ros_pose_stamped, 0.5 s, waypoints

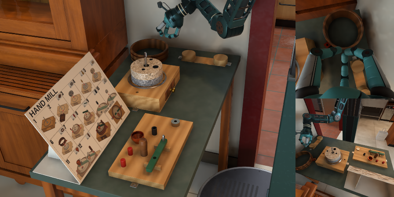R 516 -292 949, 48 -19 -85, -64 -75 -19, 7, tips 0 -18 148, 7 4 146, -7 4 146. Base. Camera -81 1331 1785, 33 -75 -57, -93 -36 -6
pose: {position: {x: 0.5156, y: -0.2923, z: 0.9489}, orientation: {x: 0.895, y: -0.356, z: 0.270, w: 0.001}}
gripper: {position: 0.0066}
thumb: {thumb_x: 0.0000, thumb_y: -0.0181, thumb_z: 0.1478}
index: {index_x: 0.0072, index_y: 0.0042, index_z: 0.1457}
middle: {middle_x: -0.0072, middle_y: 0.0042, middle_z: 0.1457}
base: {forward: 0.0000, left: 0.0000, turn_left: 0.000}

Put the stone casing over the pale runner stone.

pose: {position: {x: 0.5158, y: -0.2928, z: 0.9375}, orientation: {x: 0.895, y: -0.356, z: 0.270, w: 0.001}}
gripper: {position: 0.0296}
thumb: {thumb_x: 0.0000, thumb_y: -0.0235, thumb_z: 0.1523}
index: {index_x: 0.0202, index_y: 0.0112, index_z: 0.1527}
middle: {middle_x: -0.0202, middle_y: 0.0112, middle_z: 0.1527}
